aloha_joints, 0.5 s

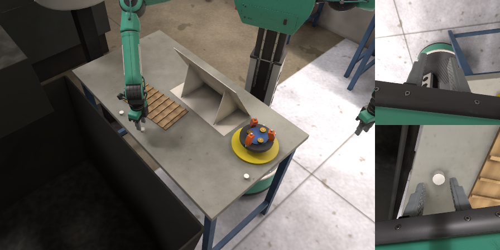R joints 71 48 -116 74 -92 48 -66, 584 -406 912, 0 2 -100, -99 -11 0, 40. L joints -4 98 -52 121 62 -39 -90, 270 516 1007, 0 0 -100, 75 -66 0, 35. Torso joints 909. Base. Camera 1337 211 2023, -58 -29 -76, -44 90 -1
[-0.077, 1.718, -0.902, 2.109, 1.075, -0.675, -1.573, 0.32, 1.243, 0.834, -2.027, 1.300, -1.609, 0.829, -1.152, 0.36, 0.909, 0.000, 0.000, 0.000]

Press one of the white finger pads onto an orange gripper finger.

[-0.077, 1.718, -0.902, 2.109, 1.074, -0.675, -1.573, 0.32, 1.172, 0.784, -2.016, 1.211, -1.597, 0.783, -1.181, 0.36, 0.909, 0.000, 0.000, 0.000]
